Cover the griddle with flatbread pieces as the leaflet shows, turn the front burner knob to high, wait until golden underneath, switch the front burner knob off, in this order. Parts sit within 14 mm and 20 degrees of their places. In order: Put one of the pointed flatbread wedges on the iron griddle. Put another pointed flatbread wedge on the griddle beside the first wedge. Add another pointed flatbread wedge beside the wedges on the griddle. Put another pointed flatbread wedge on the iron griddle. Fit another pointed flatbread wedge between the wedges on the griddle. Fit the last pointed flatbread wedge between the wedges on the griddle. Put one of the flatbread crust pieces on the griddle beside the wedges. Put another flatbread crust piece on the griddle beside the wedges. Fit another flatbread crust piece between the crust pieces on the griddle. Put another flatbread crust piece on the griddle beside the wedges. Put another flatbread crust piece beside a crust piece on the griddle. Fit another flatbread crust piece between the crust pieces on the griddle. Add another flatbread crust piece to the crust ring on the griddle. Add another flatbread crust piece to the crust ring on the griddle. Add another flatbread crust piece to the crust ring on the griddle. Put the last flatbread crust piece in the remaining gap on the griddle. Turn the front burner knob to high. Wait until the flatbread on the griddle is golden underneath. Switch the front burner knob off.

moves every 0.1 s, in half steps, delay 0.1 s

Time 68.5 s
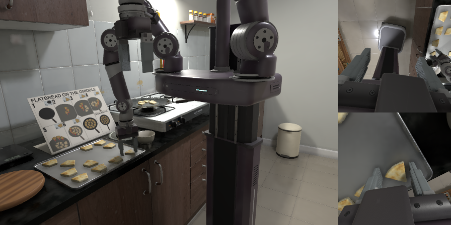C515 R452614497500600500588500547056e446486498 L480511409500600500433500574094e539419419

R503498499
hold
R503498499500498500494
hold
hold
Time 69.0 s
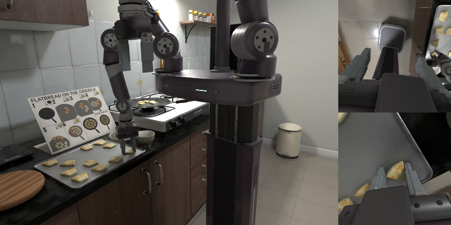C515 R452614497500600500588500547039e446486498 L480511409500600500433500574094e539419419

hold
hold
R503474499
R502450501500496500500
R504438505500482500500
R507432508500470500500
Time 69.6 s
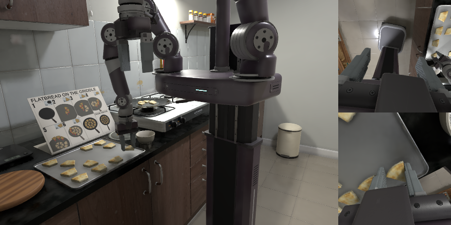C515 R452607498500600500587500550039e447481498 L480511409500600500433500574094e539419419

R505430512500464500500
R505432516500464500500
R506432519501464498500
R506432519501462498500
R505434523500462500500e520436518 Le500498500
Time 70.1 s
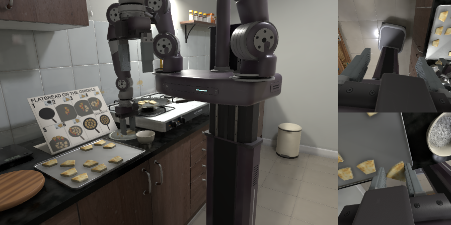C515 R453588502499600500566501575039e454463501 L480511409500600500433500574094e539419419

R509438530500464500500e511442526 Le502498501
R508446541501464498500e511448534 Le502500501
R509454550501462498500e513456539 Le502502501
R510464558501462498500e514466546 Le503502499
R511474563503464499500e516476550 Le503502499
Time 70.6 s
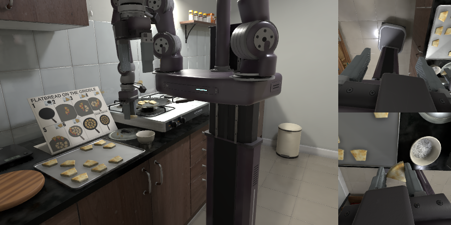C515 R454574512500600499535501594039e458447510 L480511409500600500433500574094e539419419

R512484566502464501500e515486552 Le500504500
R511490568502462501500e512492557 Le500504500
R512496570501462498500e512498557
R510496569503464499500e517500552 Le498496499
R510496569502462501500e521500550 Le498500499
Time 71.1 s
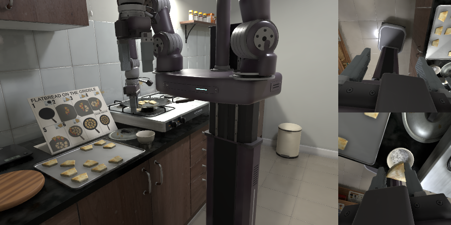C515 R457571530500600499501501600039e461444526 L480511409500600500433500574094e539420419

R511496572502462501500
R511496572503464499500
R511496572503464499500
R511494572500464500500e522502539 Le500502500
R511494572500462500500
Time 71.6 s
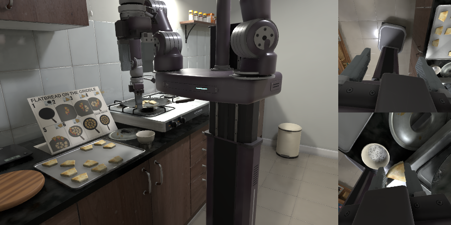C515 R460571548500600500467500594039e465444540 L480511409500600500433500574094e539420419

R508494573502462501500
R515498569502464501500
R515498569502464501500
R513500568501464498500
R513500568501462498500
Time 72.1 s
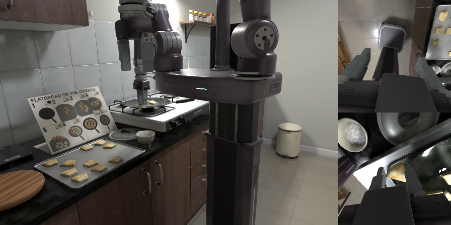C515 R463571568499600499437500577039e473446549 L480511409500600500433500574094e539420419

R513498568502462501500
R511498568502464501500
R512500566503464499500
R514500567503464499500
R513502564502466501500
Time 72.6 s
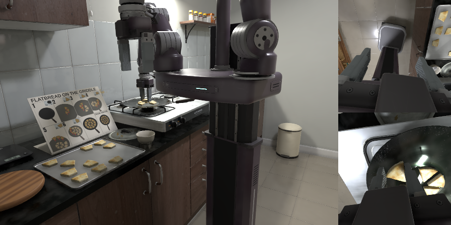C515 R465571587500600499413500550039e477451556 L480511409500600500433500574094e539420419

R511502559500474500500
R507502549501482498500
R505500528
R502498505502498501500
hold
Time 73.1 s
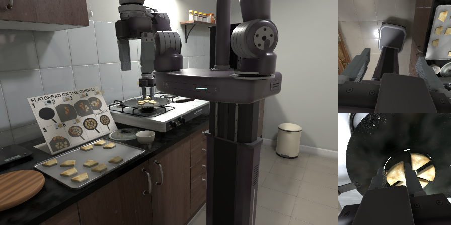C515 R467572600500600499406500534039e480457561 L480511409500600500433500574094e539420419

hold
R501498498
hold
R500506500 Le505510503
R498520499500502500500
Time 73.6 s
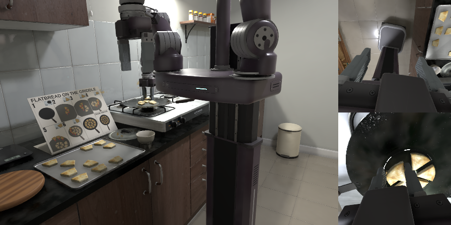C515 R467572600500600500406500534039e480457561 L480511409500600500433500574094e539420419

R499526497500504500500
R498526499502504501500
R500522500
R501514498
R502510496
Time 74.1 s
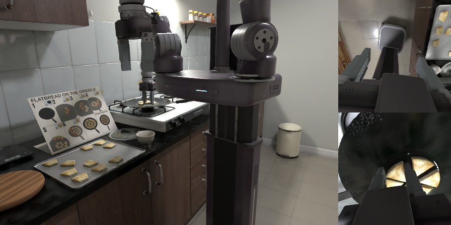C515 R467579600500600500407500536039e479463563 L480511409500600500433500574094e540421420

R502506496
R501502498500500500510
R499498497500500500507
R499498497
hold
